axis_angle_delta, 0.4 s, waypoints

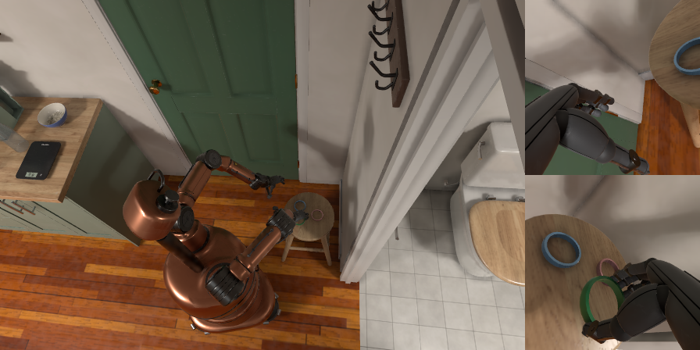R 525 -10 526, 1 0 -100, 98 -18 1, 59, tips 13 5 105, 18 77 105, 3 77 105, -11 72 102. L 556 208 538, 0 -2 -100, -100 1 0, 80, tips 13 7 104, 18 -86 105, 3 -86 105, -11 -86 102. Camera 96 -536 2317, 22 43 -88, 78 -62 -10

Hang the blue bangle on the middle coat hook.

right position: -0.1 -10.7 10.5; rotation: -0.24 0.97 -0.06 0.2; gripper: 4.4; thumb: 0.0 1.8 -0.1; index: 0.0 -1.0 0.1; middle: 0.0 -0.7 0.0; ring: 0.0 -0.2 0.0
left position: 4.5 -14.7 -4.5; rotation: -0.34 -0.41 0.85 0.6; thumb: 0.0 0.0 0.1; index: 0.0 0.0 0.0; ring: 0.0 0.0 0.0
